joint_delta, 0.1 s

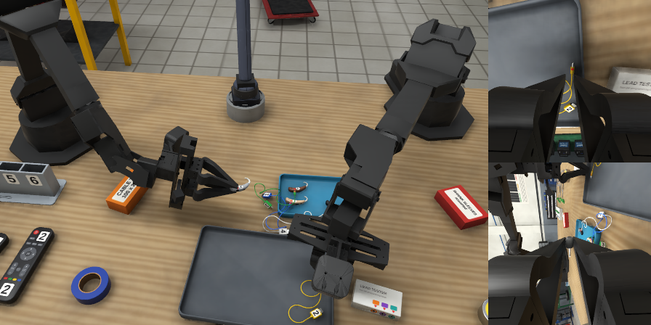R joints 40 19 123 126 49 115, 354 -58 105, 18 95 -24, 5 -26 -96, 8. L joints 40 50 48 3 77 14, 502 90 32, 4 -9 -99, 42 90 -7, 10. Camera 826 -71 633, -71 6 -71, 9 100 -1

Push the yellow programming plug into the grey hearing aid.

R500500500500500500492 L500506503501491498501
